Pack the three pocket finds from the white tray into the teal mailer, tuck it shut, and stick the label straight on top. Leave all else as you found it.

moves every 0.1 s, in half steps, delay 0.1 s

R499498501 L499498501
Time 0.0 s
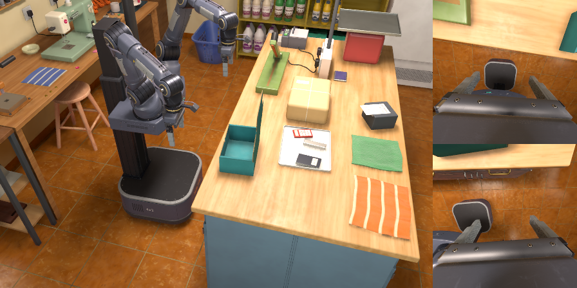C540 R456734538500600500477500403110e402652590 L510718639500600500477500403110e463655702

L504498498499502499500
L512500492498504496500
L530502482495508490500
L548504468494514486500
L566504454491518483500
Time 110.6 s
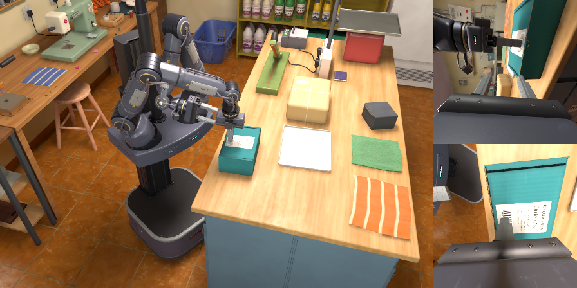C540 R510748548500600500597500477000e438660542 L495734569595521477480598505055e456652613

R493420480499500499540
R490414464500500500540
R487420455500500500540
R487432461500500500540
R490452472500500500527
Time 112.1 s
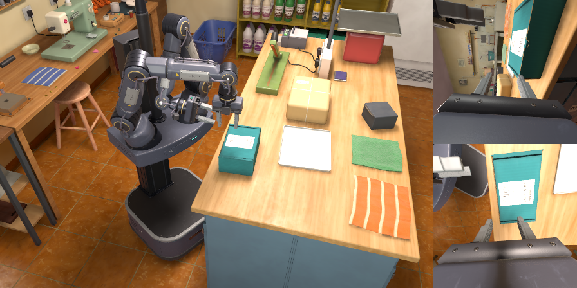C540 R507723537500600500597500477055e429657541 L495734569595521477480598505055e456652613

hold
hold
hold
hold
hold
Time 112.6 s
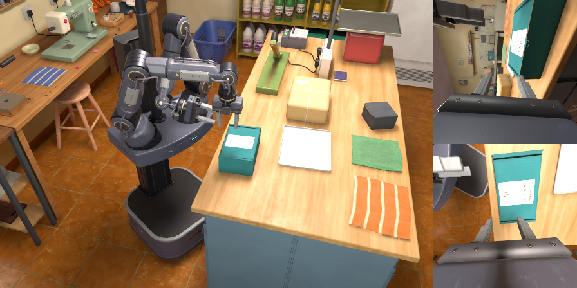C540 R507723537500600500597500477055e429657541 L495734569595521477480598505055e456652613

done
